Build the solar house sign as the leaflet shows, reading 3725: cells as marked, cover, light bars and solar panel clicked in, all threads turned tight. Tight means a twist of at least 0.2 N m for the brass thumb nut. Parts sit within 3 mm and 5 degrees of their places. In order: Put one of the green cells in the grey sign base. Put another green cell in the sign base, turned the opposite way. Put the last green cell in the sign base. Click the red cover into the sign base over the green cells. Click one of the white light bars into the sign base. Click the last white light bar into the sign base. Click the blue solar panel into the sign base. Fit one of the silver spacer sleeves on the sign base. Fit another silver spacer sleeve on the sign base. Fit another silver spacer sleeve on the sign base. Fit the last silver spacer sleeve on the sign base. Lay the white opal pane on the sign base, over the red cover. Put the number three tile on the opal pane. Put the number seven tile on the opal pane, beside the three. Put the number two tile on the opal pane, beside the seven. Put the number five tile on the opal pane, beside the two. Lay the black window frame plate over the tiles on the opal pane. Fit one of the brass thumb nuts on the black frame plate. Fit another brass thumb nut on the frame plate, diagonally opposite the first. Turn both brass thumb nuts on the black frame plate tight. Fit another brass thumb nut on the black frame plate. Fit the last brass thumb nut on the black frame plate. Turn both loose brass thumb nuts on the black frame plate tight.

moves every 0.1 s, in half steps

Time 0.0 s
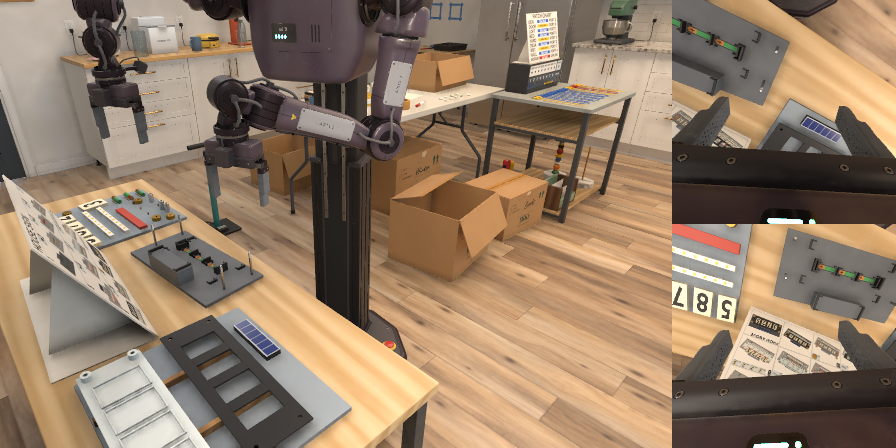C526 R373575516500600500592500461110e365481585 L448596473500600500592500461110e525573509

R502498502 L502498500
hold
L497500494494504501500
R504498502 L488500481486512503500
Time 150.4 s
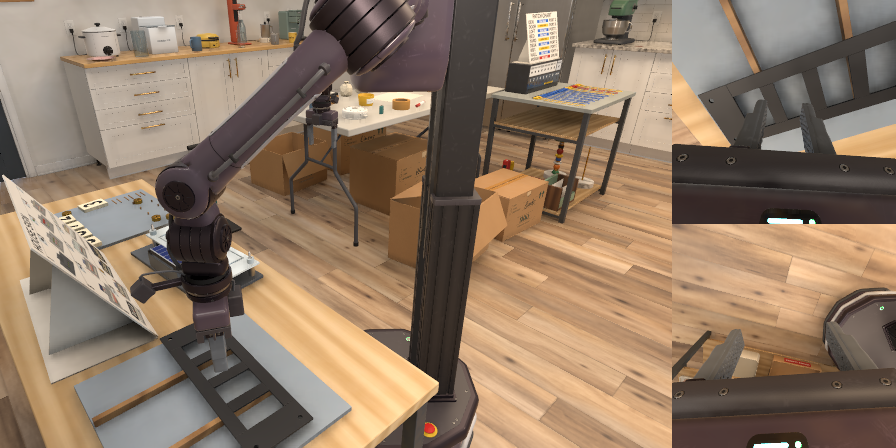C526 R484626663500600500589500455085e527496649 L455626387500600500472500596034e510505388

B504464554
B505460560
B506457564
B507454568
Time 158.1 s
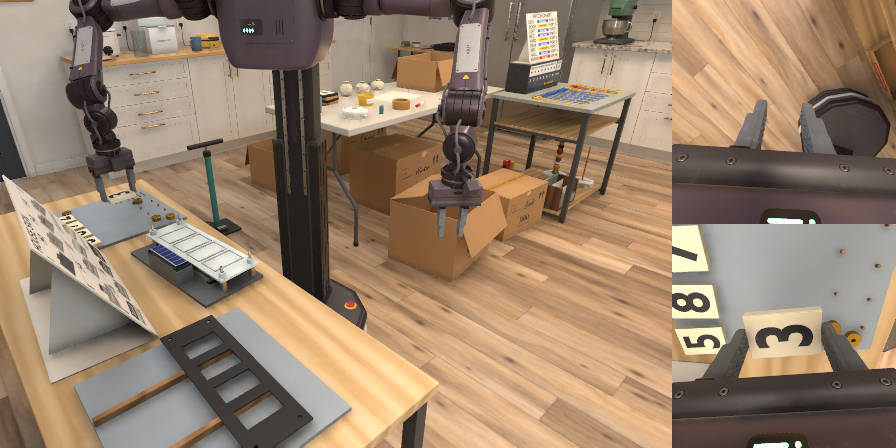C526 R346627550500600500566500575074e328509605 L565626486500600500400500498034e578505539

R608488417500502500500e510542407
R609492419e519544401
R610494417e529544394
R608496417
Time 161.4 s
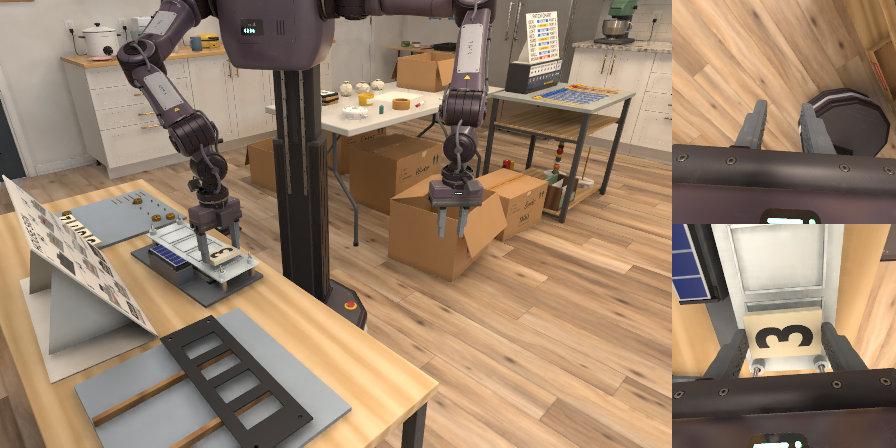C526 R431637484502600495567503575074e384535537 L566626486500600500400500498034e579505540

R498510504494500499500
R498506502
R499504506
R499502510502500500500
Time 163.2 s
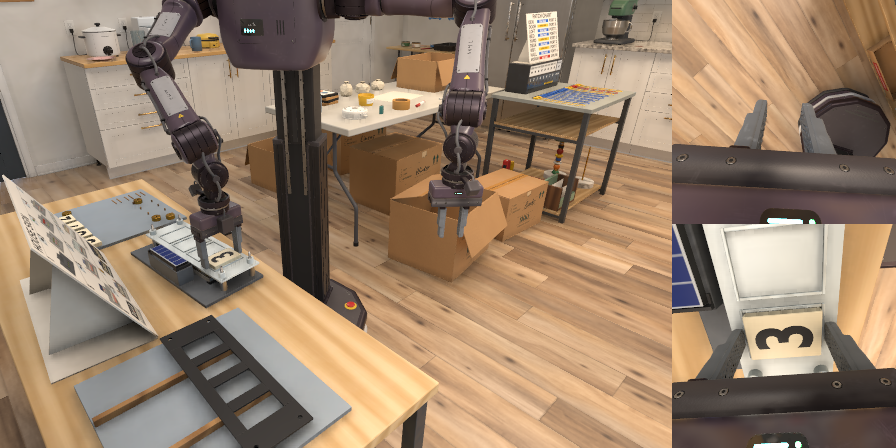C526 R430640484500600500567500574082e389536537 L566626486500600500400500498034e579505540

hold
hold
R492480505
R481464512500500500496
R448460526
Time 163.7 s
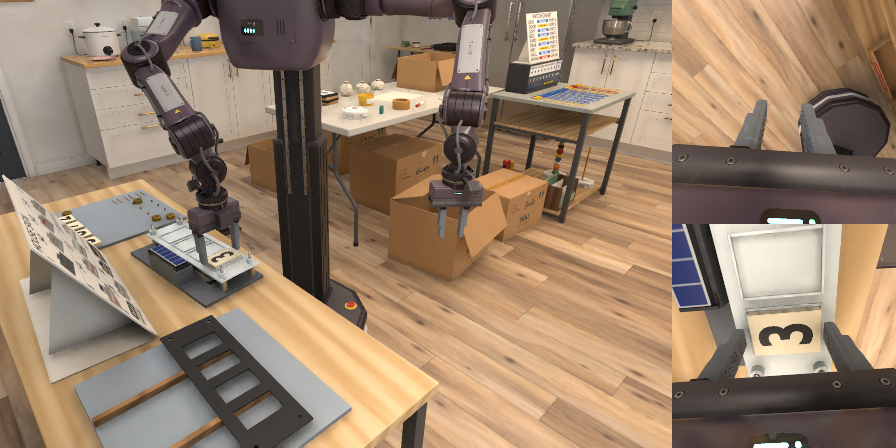C526 R429636485500600500567500574080e385535537 L566626486500600500400500498034e579505540

R416466539
R393474549e394480539
R385482554500502498504e397478549
R383486556
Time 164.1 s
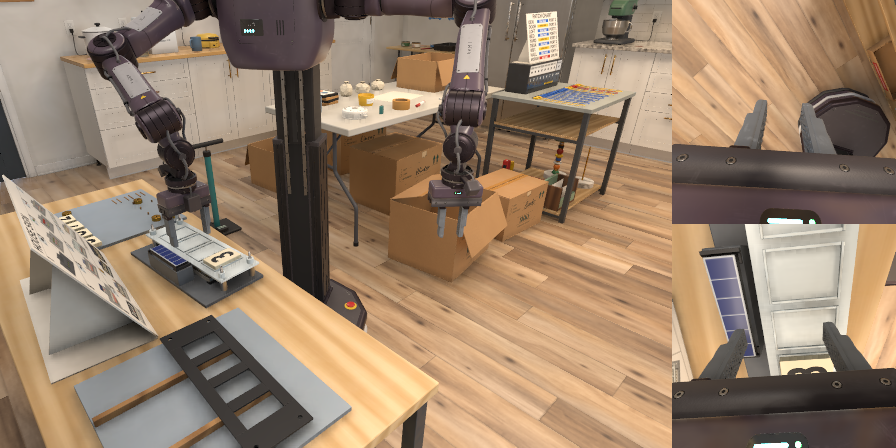C526 R407630495500600499567500574078e362531546 L565626486500600500400500498034e579505540

R383490556502500500505
R383494558502500500500
R383494556500502500500
R381496556
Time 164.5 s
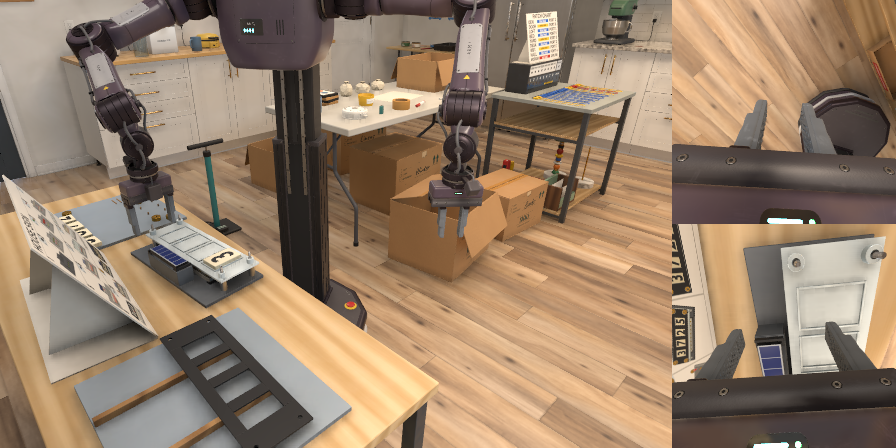C526 R382628507500600500568500573083e344526562 L566626486500600500400500498034e578504540

R381500556e450470568
R381502556e458468565
R383502554500502500500
R381504556
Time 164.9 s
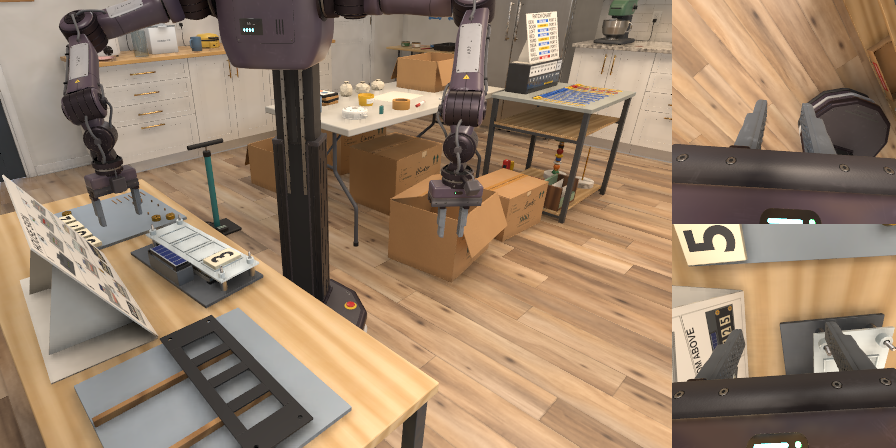C526 R356629519500600500568500573083e334519578 L565626486500600500400500498034e578504539

R381506556
R381508556
R383510554500502500500
R385514554
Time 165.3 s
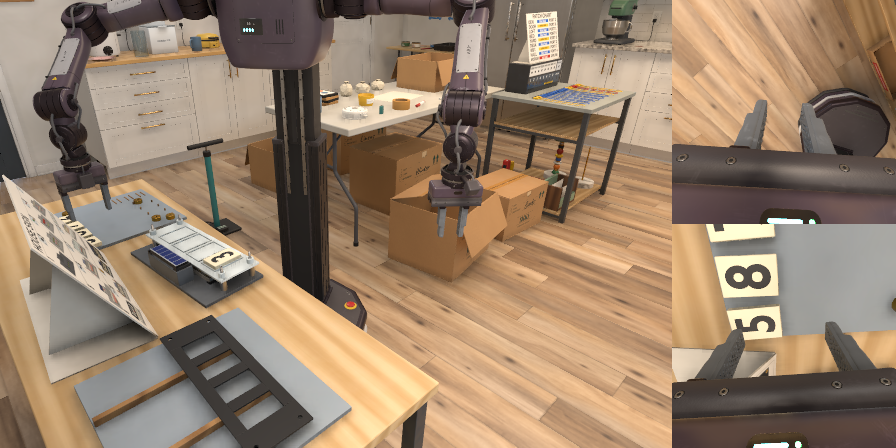C526 R330631531500600500569500572083e330516590 L565626486500600500400500498034e578504539

R389520553
R406524546
R425526536
R450526524
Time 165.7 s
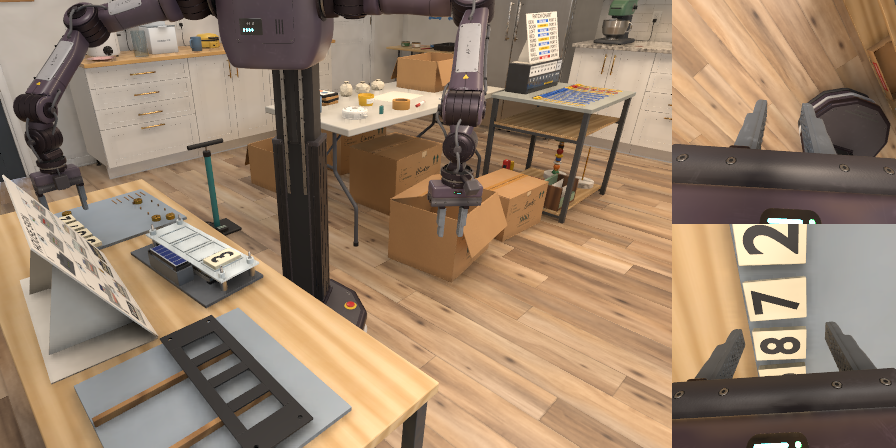C526 R308636541501600500569499572083e330517593 L565626486500600500400500498034e578504539

R473524514e506510482
R491514507
hold
hold
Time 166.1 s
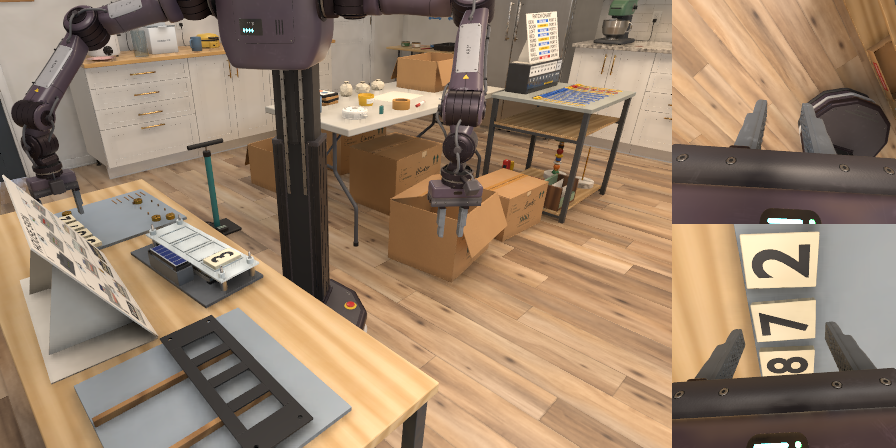C526 R305640542500600500569500572083e331518590 L565626486500600500400500498034e578505539

hold
R500498502
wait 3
R502498500
R504500500
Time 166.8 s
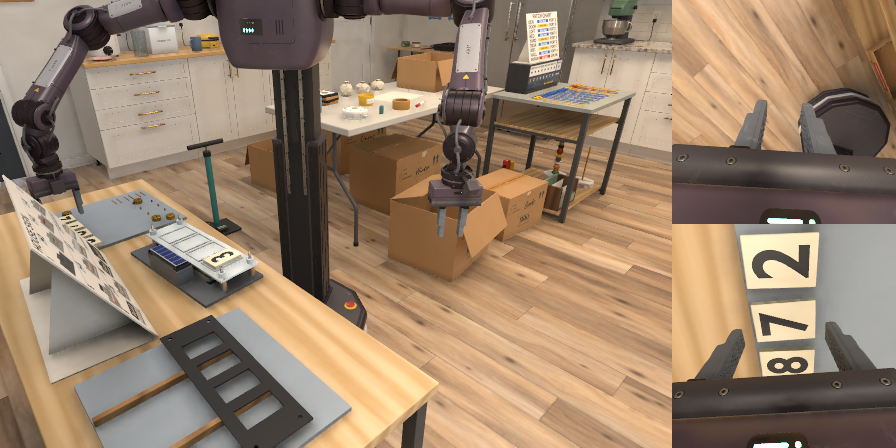C526 R305639543500600500569500572083e331518591 L565626486500600500400500498034e578505539

hold
hold
hold
R500518502
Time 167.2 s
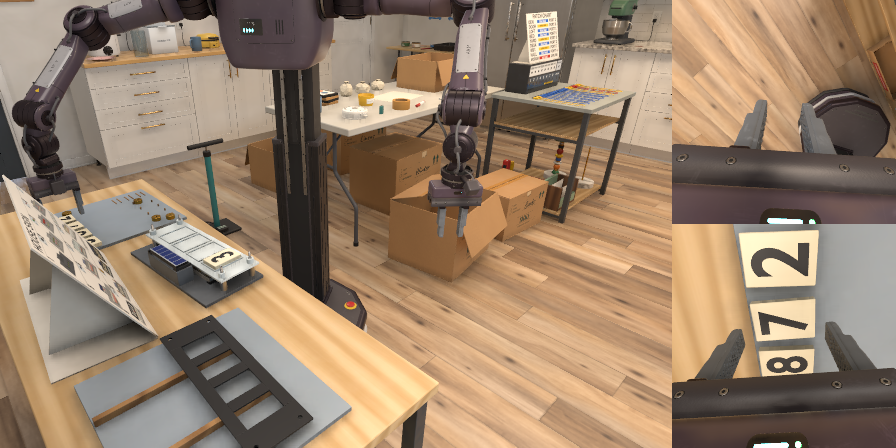C526 R305640542500600500569500572083e331518590 L565626486500600500400500498034e578505539

R500536502
R502542502
R502534502
R502520502
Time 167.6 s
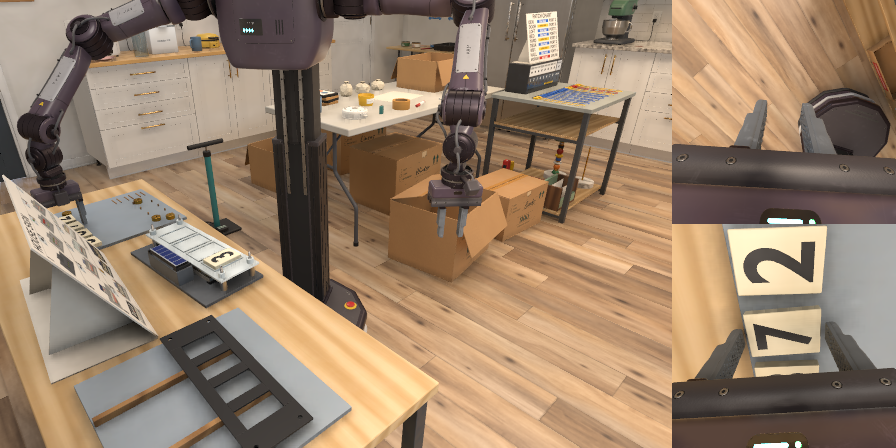C526 R305648542500600500569500572083e333524586 L565626486500600500400500498034e578505539

hold
hold
R500498502500502500460
R500498502500502500460
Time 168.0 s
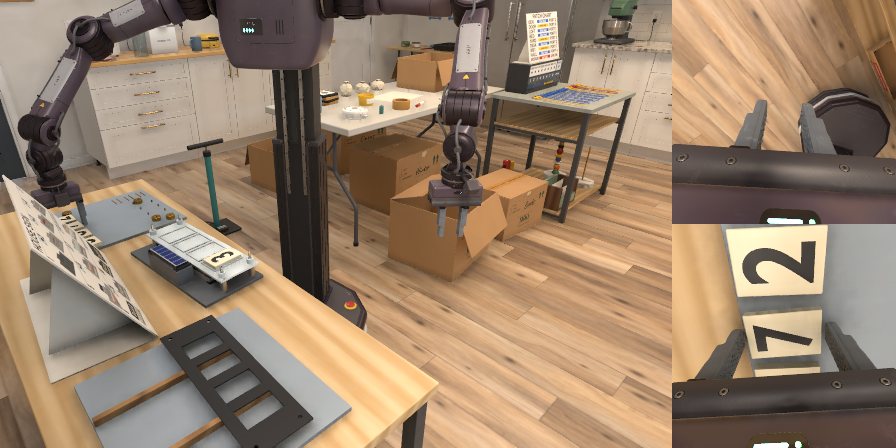C526 R305649542500600500570500572083e333524586 L565626486500600500400500498034e578505539

R502498502500500500460
hold
R500498502500500500460
R500498502500500500490
R500498502500500500490
R502500500500500500490
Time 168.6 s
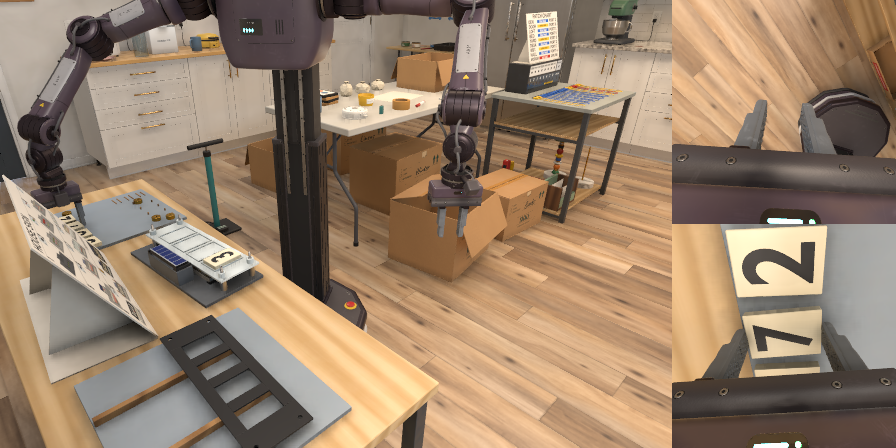C526 R305649542500600500570499572074e333524586 L565626486500600500400500498034e578505539

hold
R502498502
hold
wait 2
R502478500
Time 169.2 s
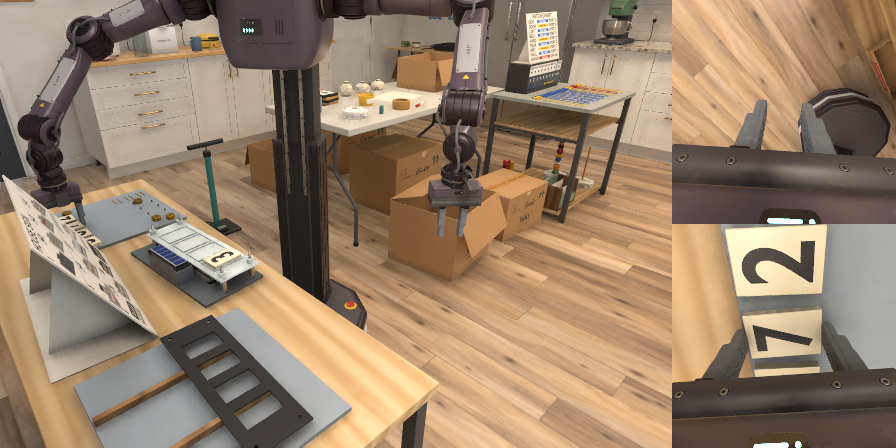C526 R305648542500600501570499572074e333524586 L565626486500600500400500498034e578505539

R508454499
R533436489
R564430475498498500500
R593438464
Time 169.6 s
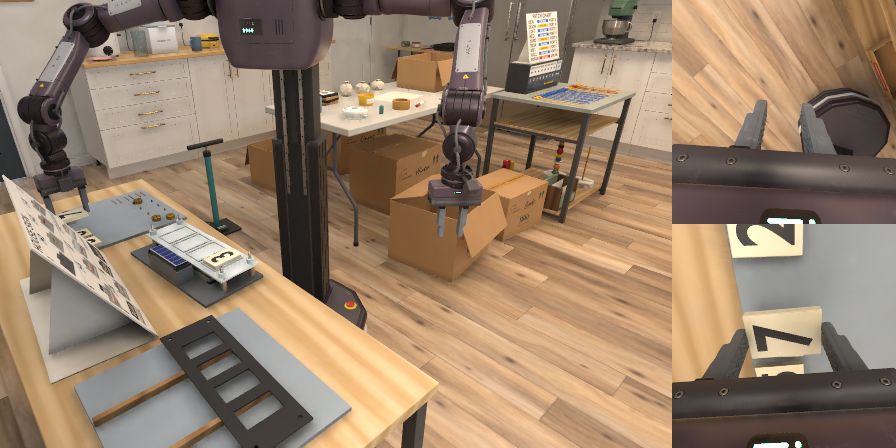C526 R315635538500600499569501572074e330516592 L565626486500600500400500498034e578505539

R610452455
R619466452e503496470
R621472450e508506459
R623478450500498500500e512516451
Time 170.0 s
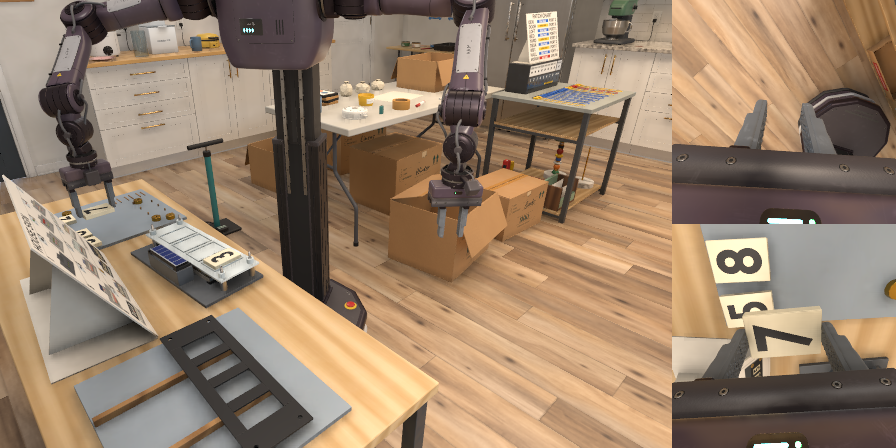C526 R341627527500600500569500572074e330515589 L565626486500600500400500498034e578505539

R622486454e517520441
R623488452
R623490452
R623494452500498500500
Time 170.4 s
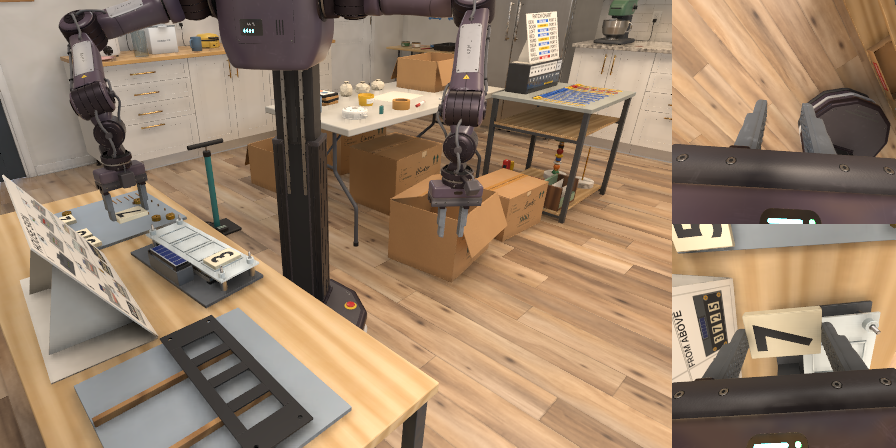C526 R368625516500600500568501573074e335520576 L565626486500600500400500498034e578505540

R623498452
R623502452e562528413
R621504452e572524412
R619508452500498500500
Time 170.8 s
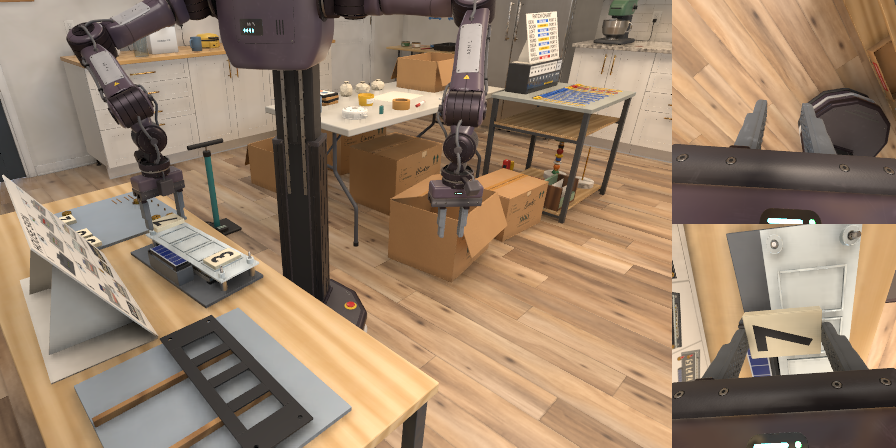C526 R395626505499600500568500574074e348526557 L566626486500600500400500498034e578505539

R614512454
R602518463
R583522469
R552524480
